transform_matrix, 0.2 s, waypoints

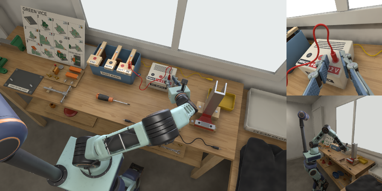R 563 -209 105, 78 45 -44, 49 -87 -2, 31. Base. Camera -104 -283 1091, 46 16 -87, 31 -95 -1
matrix: 0.390 0.494 0.777 0.563 0.204 -0.870 0.449 -0.209 0.898 -0.016 -0.440 0.105; gripper: 0.031
base: 0.000 0.000 0.000

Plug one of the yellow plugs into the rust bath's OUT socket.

matrix: 0.415 0.544 0.729 0.536 0.321 -0.837 0.442 -0.235 0.851 0.051 -0.522 0.118
base: -0.001 0.000 0.001
